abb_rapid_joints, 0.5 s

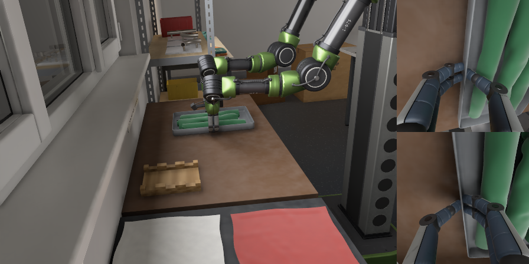R joints -11 21 74 -40 -102 -83, 582 -191 826, 0 0 -100, 3 100 0, 0, tips 0 -8 145, 12 6 146, -12 6 146. L joints -9 21 70 52 -85 95, 589 28 825, 1 -21 -98, -3 -98 21, 0, tips 0 10 144, 12 -5 146, -12 -5 145. Torso joints 656. Base. Camera 703 1337 1370, -4 -92 -39, -99 7 -7
T_ROB_R: MoveAbsJ [-11.3,20.6,74.2,-39.7,-102.0,-83.0], vmax, fine, tool0;
T_ROB_R: g_MoveTo 0.0;
T_ROB_R: Set_thumb [0.0,-8.4,144.7];
T_ROB_R: Set_index [11.5,5.9,145.6];
T_ROB_R: Set_middle [-11.5,5.8,146.4];
T_ROB_L: MoveAbsJ [-8.6,20.9,70.3,51.8,-84.6,94.7], vmax, fine, tool0;
T_ROB_L: g_MoveTo 0.0;
T_ROB_L: Set_thumb [0.0,9.7,144.3];
T_ROB_L: Set_index [11.5,-5.2,145.7];
T_ROB_L: Set_middle [-11.5,-5.1,145.1];
Set_torso [655.7];
Set_base [0.0,0.0,0.0];

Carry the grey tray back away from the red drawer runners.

T_ROB_R: MoveAbsJ [-11.4,20.5,74.0,-39.7,-101.8,-82.7], vmax, fine, tool0;
T_ROB_R: g_MoveTo 0.1;
T_ROB_R: Set_thumb [0.0,10.5,134.8];
T_ROB_R: Set_index [11.5,-9.0,138.3];
T_ROB_R: Set_middle [-11.5,-14.9,135.3];
T_ROB_L: MoveAbsJ [-8.4,20.9,69.9,51.9,-84.4,94.3], vmax, fine, tool0;
T_ROB_L: Set_thumb [0.0,-9.8,134.0];
T_ROB_L: Set_index [11.5,11.3,137.1];
T_ROB_L: Set_middle [-11.5,9.0,137.8];
